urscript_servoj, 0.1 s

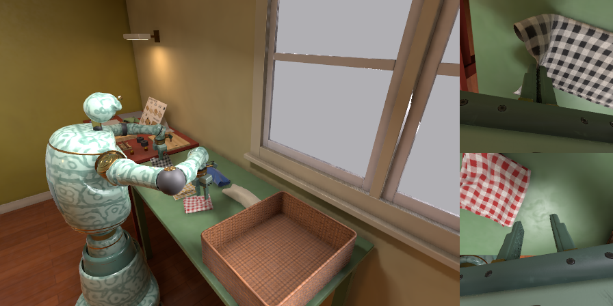R joints 130 72 -125 123 -116 94 5, 416 -342 128, 4 -1 -100, 26 -96 2, 41. L joints 79 48 -73 114 124 -136 -66, 453 252 86, 0 20 -98, 0 -98 -20, 3. Torso joints 279. Base. Camera -77 -1208 819, 55 72 -43, 79 -61 0
servoj([2.2671, 1.2522, -2.1802, 2.1410, -2.0275, 1.6421, 0.0813]) # right
rq_move(160) # right
servoj([1.3825, 0.8328, -1.2820, 1.9914, 2.1616, -2.3803, -1.1509]) # left
rq_move(248) # left
set_torso([0.279])
set_base([0.000, 0.000, 0.0000])

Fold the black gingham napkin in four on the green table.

servoj([1.4767, 0.7742, -1.3657, 1.9799, 2.2413, -2.4280, -1.0503]) # left
rq_move(255) # left
set_base([0.000, 0.000, 0.0001])
